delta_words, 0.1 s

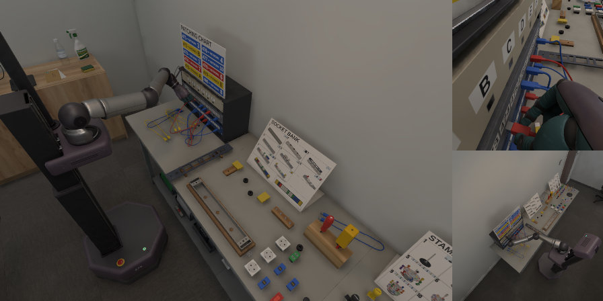R -205 898 1387, 46 83 30, 52 2 -85, 2, tips 16 35 124, 16 58 126, 7 45 63, -10 43 56, -22 42 51. Base. Camera 1842, 2 70 71, 100 -2 0

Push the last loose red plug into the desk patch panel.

R right 6 down 1 away 6 tipaway 0 close 2t503524490i504474488m500500500r500500500l500500500 B500500500
